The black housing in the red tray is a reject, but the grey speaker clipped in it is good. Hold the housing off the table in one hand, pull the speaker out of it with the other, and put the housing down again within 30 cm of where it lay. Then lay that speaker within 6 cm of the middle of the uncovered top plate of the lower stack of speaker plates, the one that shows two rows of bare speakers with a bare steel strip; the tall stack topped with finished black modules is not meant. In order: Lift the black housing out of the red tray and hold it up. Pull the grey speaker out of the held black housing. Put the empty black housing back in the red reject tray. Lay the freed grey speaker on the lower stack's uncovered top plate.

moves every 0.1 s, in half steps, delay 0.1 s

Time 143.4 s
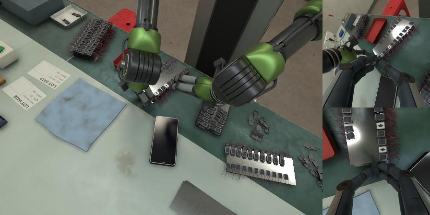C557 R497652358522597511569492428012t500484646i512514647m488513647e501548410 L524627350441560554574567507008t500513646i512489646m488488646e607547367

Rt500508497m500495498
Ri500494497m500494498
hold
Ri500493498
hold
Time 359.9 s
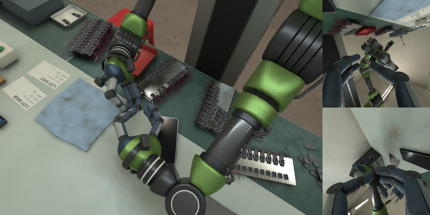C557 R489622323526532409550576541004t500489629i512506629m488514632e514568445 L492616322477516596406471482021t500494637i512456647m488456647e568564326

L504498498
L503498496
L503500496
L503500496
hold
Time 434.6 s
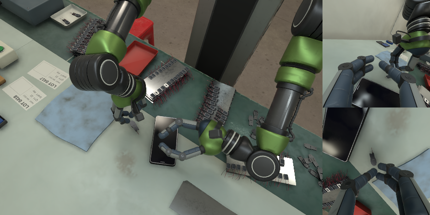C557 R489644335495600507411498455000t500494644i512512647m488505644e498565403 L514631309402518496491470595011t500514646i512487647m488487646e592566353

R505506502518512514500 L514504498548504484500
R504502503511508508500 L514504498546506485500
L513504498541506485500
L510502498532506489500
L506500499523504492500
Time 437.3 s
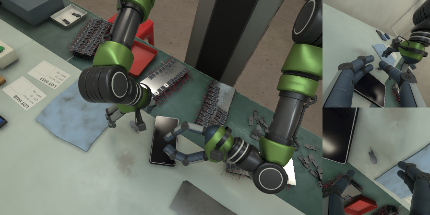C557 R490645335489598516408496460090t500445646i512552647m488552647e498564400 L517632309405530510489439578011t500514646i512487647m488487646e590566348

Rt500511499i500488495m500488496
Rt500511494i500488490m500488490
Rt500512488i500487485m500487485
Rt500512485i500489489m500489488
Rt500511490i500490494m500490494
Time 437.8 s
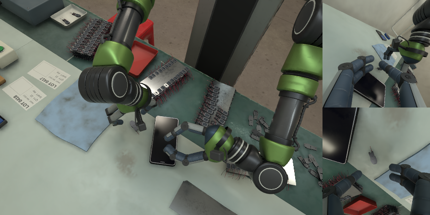C557 R490645335489598516408496460050t500464635i512531632m488531633e498564400 L517632309405530510489439578011t500514646i512487647m488487646e590566348

Rt500511495i500490498m500490498
Rt500510498i500494499m500494499
Rt500506499i500495499m500494499
Rt500506500i500496500m500495500
Rt500503499i500498500m500498500
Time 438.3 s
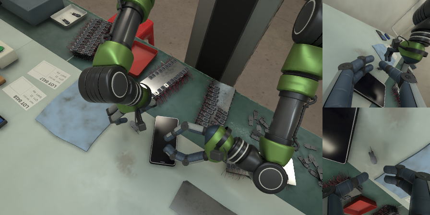C557 R490645335489598516408496460027t500477630i512521630m488521630e498564400 L517632309405530510489439578011t500514646i512487647m488487646e590566348

Rt500509496i500493498m500494498
Rt500503498i500498499m500498499
Rt500507497i500495498m500494498
Rt500497502i500502501m500502501
hold
hold
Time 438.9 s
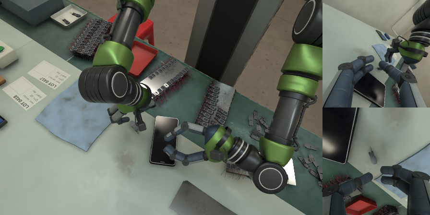C557 R490645335489598516408496460017t500483628i512517629m488517629e498564400 L517632309405530510489439578011t500514646i512487647m488487646e590566348

Rt500498501 Lt500516500i500488500m500514494
hold
Li500487500
Li500488500
hold
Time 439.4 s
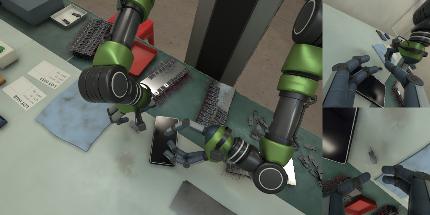C557 R490645335489598516408496460022t500480629i512519630m488519630e498564400 L517632309405530510489439578026t500529646i512474647m488500641e590566348

hold
hold
hold
hold
R501510502
R501522502
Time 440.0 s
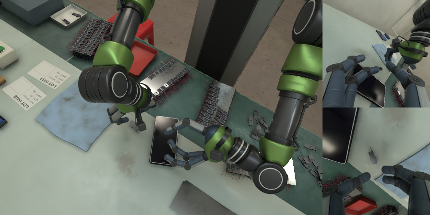C557 R490645335489598516408496460022t500480629i512519630m488519630e498564400 L517632309405530510489439578030t500530646i512467647m488500641e590566348

R502536504
R504542503500502500500
R504542505
R504536503
R502526504
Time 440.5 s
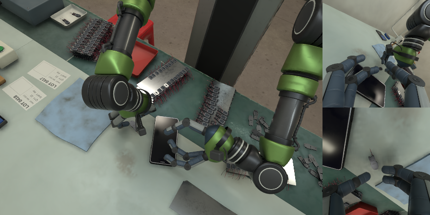C557 R490653336489598516408496461022t500480629i512519630m488519630e497564397 L517632309405530510489439578030t500530646i512467647m488500641e590566348

hold
hold
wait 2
R501502502
R501506502
R501510502
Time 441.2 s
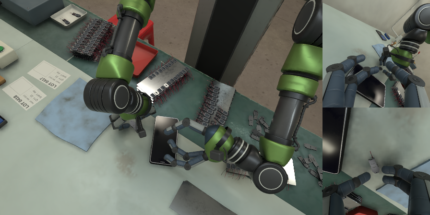C557 R490655336489598516408496461022t500480629i512519630m488519630e497563397 L517632309405530510489439578030t500530646i512467647m488500641e590566348

R501510502
hold
R501504502
hold
hold
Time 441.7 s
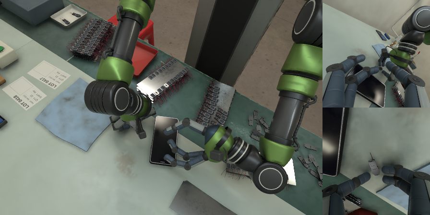C557 R490656336489598516408496461022t500480629i512519630m488519630e497563396 L517632309405530510489439578030t500530646i512467647m488500641e590566348

hold
Rt500504500i500496500m500495500
hold
Rt500504500i500495500
Rt500504500i500495500m500495500
Rt500504501
Rt500504501i500495500m500495500
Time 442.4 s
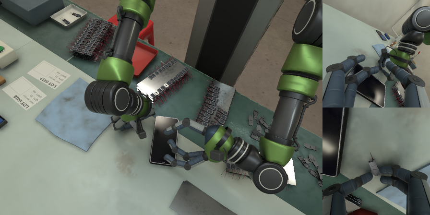C557 R490656336489598516408496461010t500486629i512513630m488513630e497563396 L517632309405530510489439578030t500530646i512467647m488500641e590566348

Rt500499500i500500501m500495500
Rt500498500i500501500m500495500
Rm500495500
Rt500501500i500499500m500501500
Rt500503499i500497499m500500499
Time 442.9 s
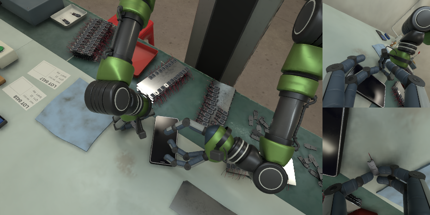C557 R490656336489598516408496461006t500486629i512513630m488506630e497563396 L517632309405530510489439578030t500530646i512467647m488500641e590566348

Rt500504499
Ri500497499
hold
Rt500502499i500496499m500499500
Rt500503499
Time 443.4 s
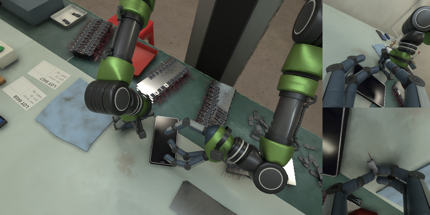C557 R490656336489598516408496461003t500489628i512512630m488507630e497563396 L517632309405530510489439578030t500530646i512467647m488500641e591566348

hold
Rm500499499
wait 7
Rt500505497i500494497m500497499
Rt500508495i500491496m500496498
Rm500496498
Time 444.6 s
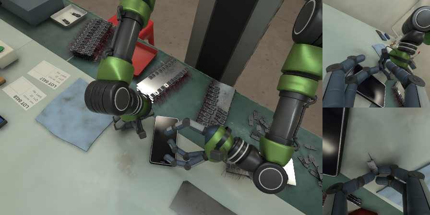C557 R490656336489598516408496461002t500489628i512512631m488503628e497563396 L517632309405530510489439578030t500530646i512467647m488500641e590566348

hold
Ri500491495
hold
Ri500490495
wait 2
R501496502
R501492502
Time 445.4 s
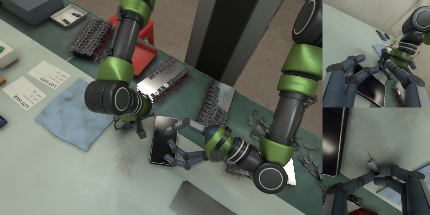C557 R490656336489598516408496461000t500489628i512512631m488501627e497563396 L517632309405530510489439578030t500530646i512467647m488500641e590566348

R501486502t500507497i500491496m500500501
R501480502t500504499i500493497m500502502
R501476502t500502499i500494497m500503502
R499474503
hold
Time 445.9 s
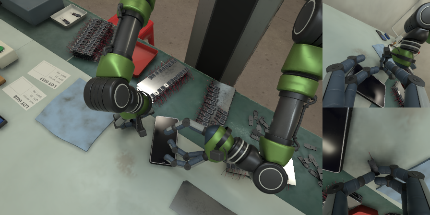C557 R491653336489598516408496461002t500489629i512511631m488504629e497564398 L517632309405530510489439578030t500530646i512467647m488500641e590566348

R499488503t500504498i500494497
hold
R501498502
hold
hold
R499496498496498497500
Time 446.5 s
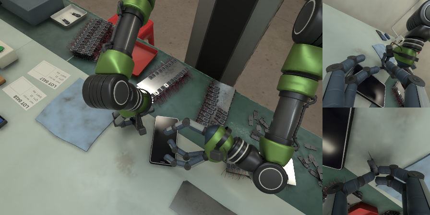C557 R490652336489598516408496461002t500489629i512511631m488504629e497564398 L517632309405530510489439578030t500530646i512467647m488500641e590566348

R496494495494494492500
R490490489490488487500
R486488485485482483500
R482484480479476479500
R481484478475474476500
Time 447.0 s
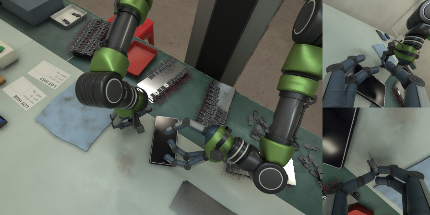C557 R489650333497600509411501453002t500489629i512511631m488504629e496564398 L517632309405530510489439578030t500530646i512467647m488500641e590566348

R481484478475474474500
R482484480473474475500
R481484483472474473500
R482484482470474474500
R483486484471474476500
